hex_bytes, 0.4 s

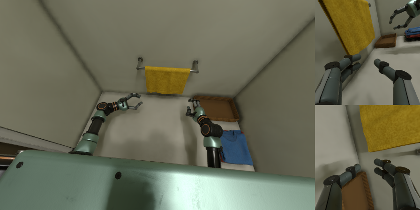R 213 574 374, -16 43 89, 21 -87 46, 30, tips 0 -24 145, 12 23 147, -12 23 146. L -128 605 434, 90 14 42, 35 33 -87, 30, tips 0 24 145, 12 -23 146, -12 -23 146. Base. Head 5 57. Camera 790, 0 84 54, 100 0 0

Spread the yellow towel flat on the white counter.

7B27F085A9B19F19BFC1E8008008008008008008008008007CF78582E81980875BC31800800800800800800800800800800800800800800
